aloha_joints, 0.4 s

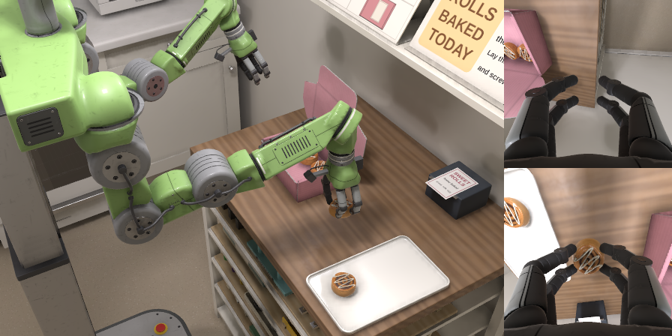R joints 7 3 87 18 47 -131 -41, 574 -257 971, 6 -2 -100, 15 99 -1, 33, tips 18 -24 146, 18 25 147, -18 25 147, -18 -26 147. L joints 17 10 73 36 64 -129 -54, 630 290 1032, 34 -20 -92, 3 98 -21, 30, tips 19 23 146, 18 -23 147, -18 -23 146, -18 23 147. Torso joints 708. Base. Camera -59 -1092 1973, 33 69 -65, 89 -45 -3
[0.301, 0.173, 1.281, 0.634, 1.116, -2.251, -0.941, 0.24, 0.019, 0.023, 0.146, 0.018, -0.023, 0.147, -0.018, -0.023, 0.146, -0.018, 0.023, 0.147, 0.115, 0.054, 1.524, 0.306, 0.822, -2.288, -0.711, 0.27, 0.018, -0.024, 0.146, 0.018, 0.025, 0.147, -0.018, 0.025, 0.147, -0.018, -0.026, 0.147, 0.708, 0.000, 0.000, 0.000]

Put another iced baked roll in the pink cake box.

[0.301, 0.172, 1.282, 0.634, 1.117, -2.252, -0.941, 0.24, 0.019, 0.023, 0.146, 0.018, -0.023, 0.147, -0.018, -0.022, 0.146, -0.018, 0.022, 0.146, -0.114, 0.155, 1.473, 0.245, 0.803, -2.260, -0.618, 0.25, 0.018, -0.023, 0.146, 0.018, 0.024, 0.147, -0.018, 0.024, 0.147, -0.018, -0.025, 0.147, 0.708, 0.000, 0.000, 0.000]
